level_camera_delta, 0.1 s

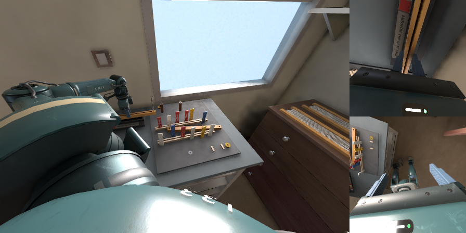R 363 75 56, 0 100 0, 68 0 -73, 110. L -282 466 540, -1 100 0, -23 0 97, 22. Base. Head 47 42. Camera 547, 0 67 74, 100 0 0

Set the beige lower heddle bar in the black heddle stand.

R500500500 L451503492499502500478 B500500500
